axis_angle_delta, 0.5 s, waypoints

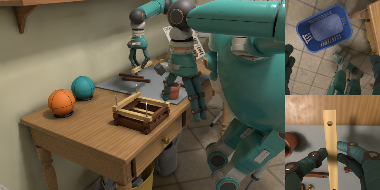R 472 -162 164, 0 -1 -100, 90 -44 0, 12, tips 0 -16 145, 12 13 146, -12 13 147. L 310 424 219, 0 0 -100, 56 -83 0, 126, tips 0 75 145, 12 -74 147, -12 -74 147. Base. Camera 359 1049 514, 8 -92 -39, -100 -7 -5

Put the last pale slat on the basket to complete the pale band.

right position: -3.3 17.7 1.0; rotation: 0.22 0.09 -0.97 1.8; gripper: 0.0; thumb: 0.0 2.2 -1.1; index: 0.0 -1.7 -0.7; middle: 0.0 -1.8 -0.8
left position: 0.0 0.0 0.0
base: 0.0 0.0 0.0
